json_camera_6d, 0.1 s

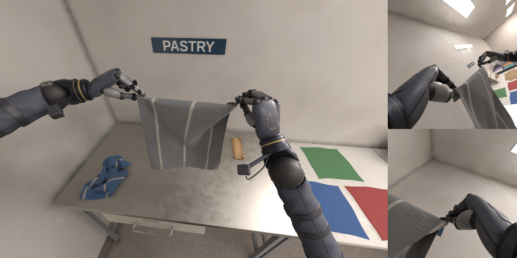R 138 -85 443, -32 -54 78, -3 -81 -58, 0, tips 13 48 123, 23 49 125, 4 49 125, -13 47 122, -27 49 109. L -167 -108 469, 78 28 56, -55 74 39, 0, tips 15 -38 126, 17 -51 126, 6 -45 62, -10 -43 56, -22 -42 51. Base. Head 6 40. Camera 1649, 0 -76 -65
{"right": {"position": [0.138, -0.085, 0.443], "rotation": [-0.948, 0.205, -0.242, -0.028, -0.814, -0.580], "gripper": 0.000, "thumb": [0.013, 0.048, 0.123], "index": [0.023, 0.049, 0.125], "middle": [0.004, 0.049, 0.125], "ring": [-0.013, 0.047, 0.122], "little": [-0.027, 0.049, 0.109]}, "left": {"position": [-0.167, -0.108, 0.469], "rotation": [0.309, 0.612, -0.728, -0.546, 0.741, 0.391], "gripper": 0.000, "thumb": [0.015, -0.038, 0.126], "index": [0.017, -0.051, 0.126], "middle": [0.006, -0.045, 0.062], "ring": [-0.010, -0.043, 0.056], "little": [-0.022, -0.042, 0.051]}, "base": [0.000, 0.000, 0.000], "head": [0.100, 0.699]}

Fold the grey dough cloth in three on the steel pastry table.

{"right": {"position": [0.138, -0.084, 0.439], "rotation": [-0.948, 0.206, -0.241, -0.028, -0.813, -0.582], "gripper": 0.000, "thumb": [0.018, 0.072, 0.110], "index": [0.019, 0.032, 0.118], "middle": [0.005, 0.042, 0.121], "ring": [-0.013, 0.048, 0.122], "little": [-0.027, 0.049, 0.109]}, "left": {"position": [-0.167, -0.107, 0.464], "rotation": [0.311, 0.614, -0.725, -0.546, 0.740, 0.393], "gripper": 0.000, "thumb": [0.019, -0.072, 0.110], "index": [0.023, -0.021, 0.109], "middle": [0.006, -0.045, 0.062], "ring": [-0.010, -0.044, 0.056], "little": [-0.021, -0.042, 0.051]}, "base": [-0.045, 0.000, 0.000], "head": [0.100, 0.699]}
